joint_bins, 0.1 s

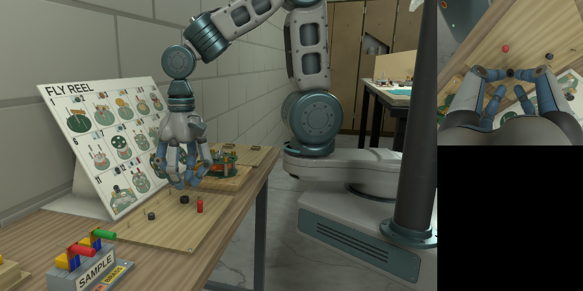R joints -42 -9 0 129 0 52 17, 361 328 58, 0 0 -100, 83 56 0, 30, tips 0 -24 157, 24 0 157, 0 25 157, -24 0 157. Torso joints 583. Base. Camera -233 713 317, 75 -62 -25, -64 -77 -1

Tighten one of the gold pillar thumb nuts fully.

130 127 124 127 128 133 123 34 128 128 128 128 128 128 128 128 128 128 128 128 128 128 128 128
